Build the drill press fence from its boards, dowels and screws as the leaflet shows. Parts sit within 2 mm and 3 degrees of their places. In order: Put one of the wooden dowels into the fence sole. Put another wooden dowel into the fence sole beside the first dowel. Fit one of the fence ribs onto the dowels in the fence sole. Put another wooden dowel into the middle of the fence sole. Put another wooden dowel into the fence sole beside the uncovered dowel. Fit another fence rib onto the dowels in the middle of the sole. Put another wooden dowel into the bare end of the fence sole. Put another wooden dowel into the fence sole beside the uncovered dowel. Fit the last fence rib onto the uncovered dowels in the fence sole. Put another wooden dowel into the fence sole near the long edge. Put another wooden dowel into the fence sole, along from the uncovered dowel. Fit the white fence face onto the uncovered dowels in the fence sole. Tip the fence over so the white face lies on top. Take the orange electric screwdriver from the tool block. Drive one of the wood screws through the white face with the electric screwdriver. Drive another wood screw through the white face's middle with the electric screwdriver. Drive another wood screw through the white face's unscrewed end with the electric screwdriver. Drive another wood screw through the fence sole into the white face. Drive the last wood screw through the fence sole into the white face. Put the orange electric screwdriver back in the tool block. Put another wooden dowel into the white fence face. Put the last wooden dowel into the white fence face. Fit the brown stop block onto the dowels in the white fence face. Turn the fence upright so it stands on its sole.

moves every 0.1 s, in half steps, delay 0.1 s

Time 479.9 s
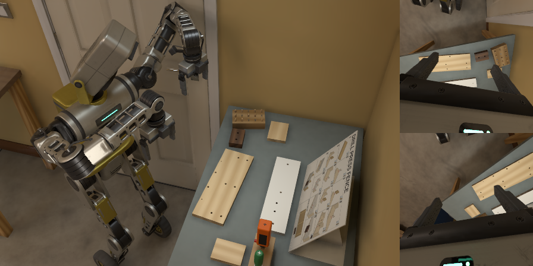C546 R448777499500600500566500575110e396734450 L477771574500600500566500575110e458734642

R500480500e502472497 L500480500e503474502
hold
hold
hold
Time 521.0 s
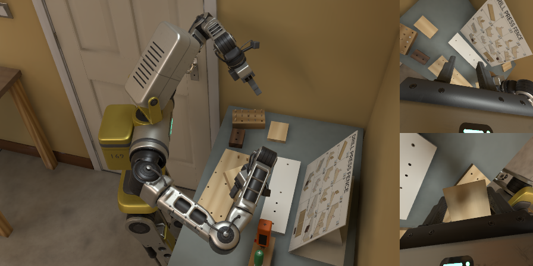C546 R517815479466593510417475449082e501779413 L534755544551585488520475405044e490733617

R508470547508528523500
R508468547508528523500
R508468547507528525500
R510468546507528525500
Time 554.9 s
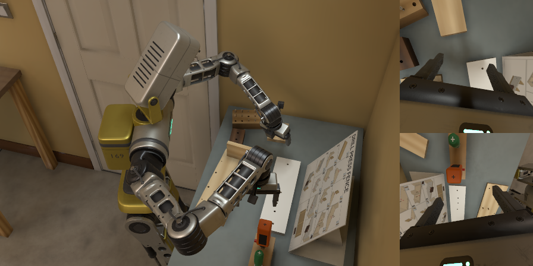C546 R526785444500600500400500503104e477738392 L562833562521594527580499440092e507768605

L519510606500470500500e476498534
L519518601500472500500e482502526
L516536592500472500500
L514552578500472500500
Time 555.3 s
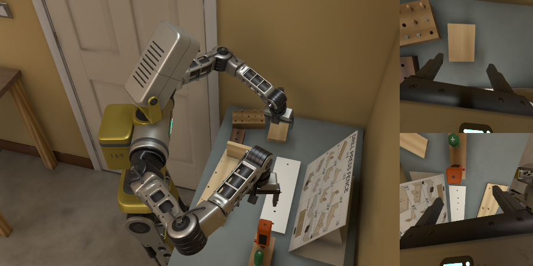C546 R526785444500600500400500503104e477739392 L566836584515594531591500458092e502768611

L509556553500476500500
L505550528500484500500
L503530509500492500500
hold
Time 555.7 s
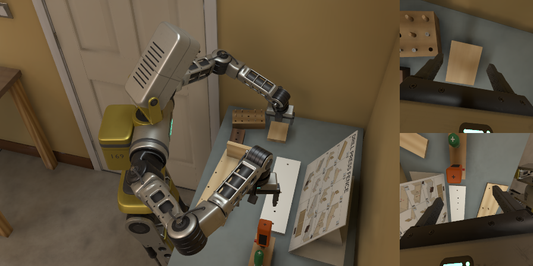C546 R526785444500600500400500503104e477739392 L567846594510594532596500472092e502772610

hold
hold
L500524507
L501546513
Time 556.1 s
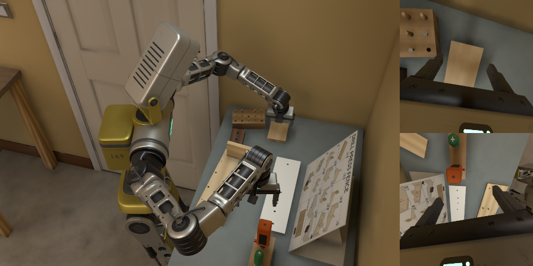C546 R526785444500600500400500503104e477739392 L568848594509594533596500473092e503773609

L501550516
L504540512
L503528509
L503518507
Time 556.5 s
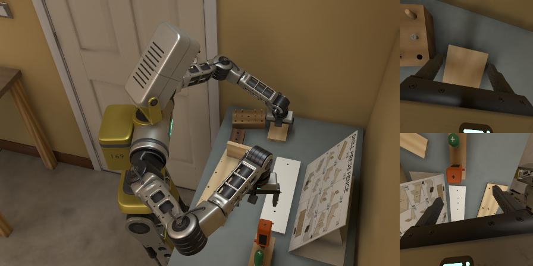C546 R526785444500600500400500503104e477739392 L568858597509594533596500473092e503777608

hold
L499504502
L500500500
L500500500502500501460
L500500500502500501460
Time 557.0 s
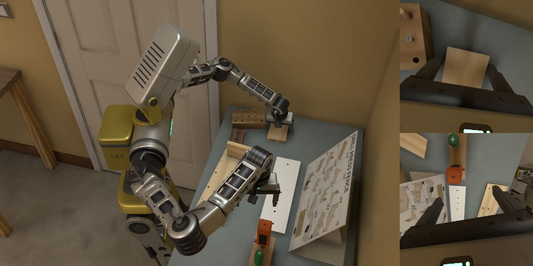C546 R526785444500600500400500503104e477739392 L568859598509594533596500473092e503779607

L500500500500500500460
L500500500500500500490
L500500500500500500490
L500500500500502500490
hold
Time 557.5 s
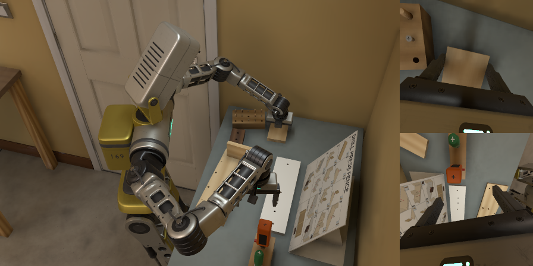C546 R526785444500600500400500503104e477739392 L568859598509594533596500473082e503779607

hold
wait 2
R508492503507502500500 L500488500
R517484504516504499500 L500474500
R528474505525508496500 L501454498
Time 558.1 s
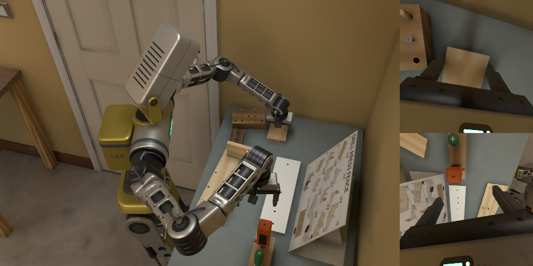C546 R526784444500600502400500503104e477739392 L568859598509594533596501472082e503778607

R535466505531510495493 L500442500501500498500
R540460506533512494500 L503438500500502493500
R541460507533512494472 L504438498502506487500
R541460507533512494500 L513428478503510478500
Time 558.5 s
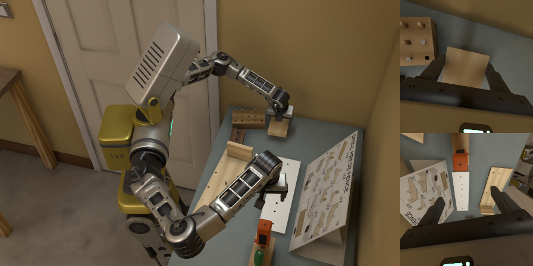C546 R535776446505597526401502512082e475741390 L568846598513593533596497471082e500772613

R540460506535512492478 L525418454503514471500e492464514
R540462506536512494500 L531422431505516469500
R543462508535510495493 L536432418506516467500
R545464512533510494500 L539442410506514467500
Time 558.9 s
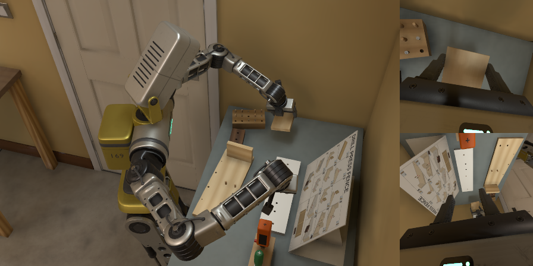C546 R543768447512586549402502521044e475742390 L573830587536587534589478461082e501766613

R543466518533512494500 L539444405504514466500
R538482526533512494500 L539446403503516468500
R532500535533510494500 L537446401505516469500e531490456
R521510532528508495500 L532448402506516467500e530488453
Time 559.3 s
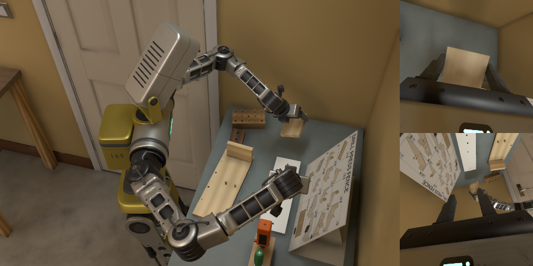C546 R551762451519574565404500528045e477744390 L581819569557576532579461452082e505765607

R510512524519508497500 L525448401506516467500e529488452
R502506514511504498500e492506494 L519444399504516466500
Re495496497 L514442400504516466500e525494447
L505442399504516466500e521496449
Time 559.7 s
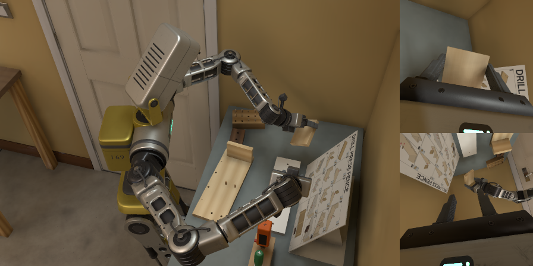C546 R554765456524562574405497532045e476748389 L587808548576559527561447442082e512762596

L494448401505516469500
L488442399506516467500
L479442400506516467500e516482438
L470444403506516467500e513450433
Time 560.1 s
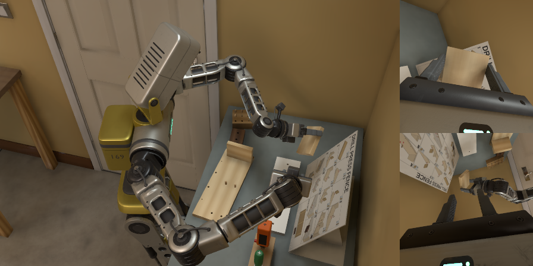C546 R554764456524562575405498532045e476748389 L586794524592535517537436433082e517760581

L463442406504516466500e508430422
L458446407503516468500e500428412
L454446409505516469500e491428411
L450446411506514467500e484438408
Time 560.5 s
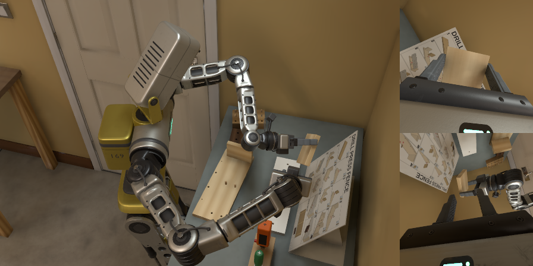C546 R554764456524562575405497532045e476748389 L579784506599513508515432428082e518749568

L448444410506514467500e476446405
L448446410505514469500e470456406
L449448413505516469500e466464413
L457458429504512473500e468474431
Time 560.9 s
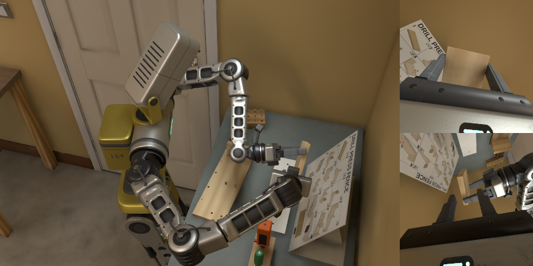C546 R554764456524562575405497532045e476748389 L568772486599490497491434425082e513737548

L469468449503510482500e476484451
L484482474501504491500e487492476
L496494492501502496500e496498492
L500500500
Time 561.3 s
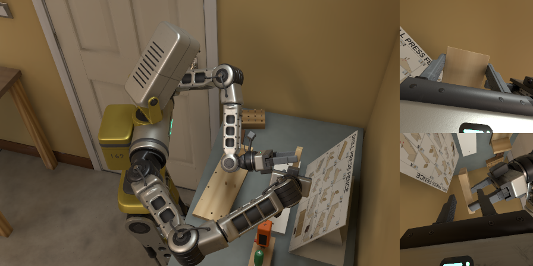C546 R554764456524562575405498532045e476748389 L561765475596475490476438425082e508733537

hold
R502502501
R505512513501500498500 L500500500
R509522526
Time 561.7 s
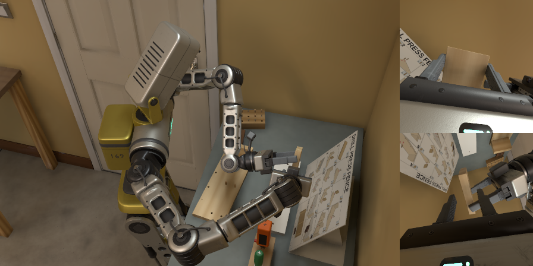C546 R554765456524562575405498532045e476748389 L561765475596475489475438425082e508733537

R508526530501500498500
R508526530
R509524528
R509522526
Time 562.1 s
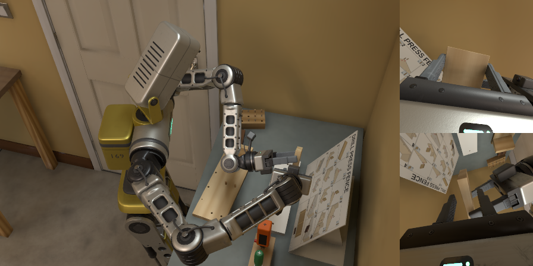C546 R556770462524561575405498532045e479749390 L561765475596475489476438425082e508733537

R507518522
R506512516
R501506508
hold
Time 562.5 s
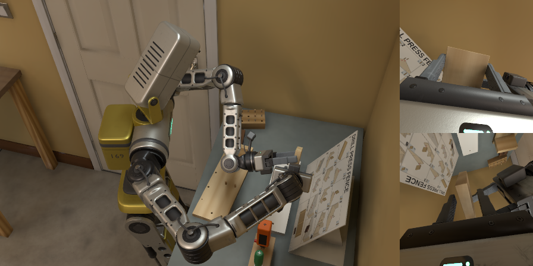C546 R558774467524561575405498532045e482750392 L561765475596475489476438425082e508733537

hold
R500500500500500500460
R500500500500500500460
R500500500500500500467
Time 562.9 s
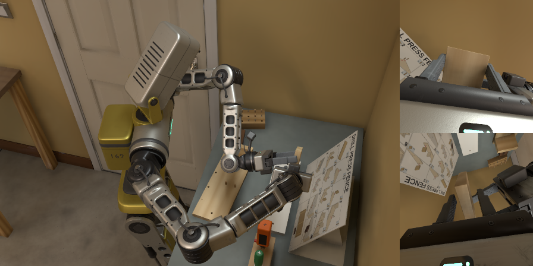C546 R558774467524561575405498532019e481750392 L561765475596475489476438425082e508733537

hold
hold
hold
L500500500500500500522
hold
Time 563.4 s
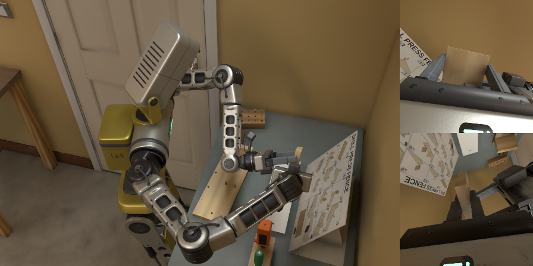C546 R558774467524561575405498532018e481750392 L561765475596475489476438425082e508733537

hold
hold
L490502500
L472508502
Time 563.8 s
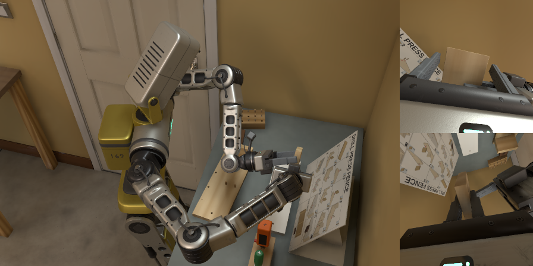C546 R558774467524561575405498532018e481750392 L561765475596475489476438425104e508733537

R507496500 L451512504
R521492498 L434518507
R534492497497498500500 L433520509502500504500
R541490494493492500500 L445518505506502509500e495494494
